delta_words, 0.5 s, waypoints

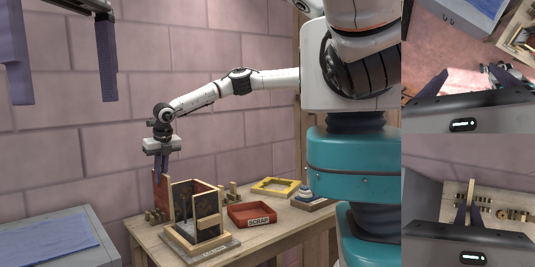R -166 281 968, -16 95 25, 85 0 53, 11. L -166 -19 359, 0 100 0, 38 0 93, 128. Base. Camera 431, -1 12 99, 100 6 0

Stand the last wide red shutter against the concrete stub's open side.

R right 1 up 43 near 1 tipaway 0 close 11 L up 1 tipaway 0 B500500500
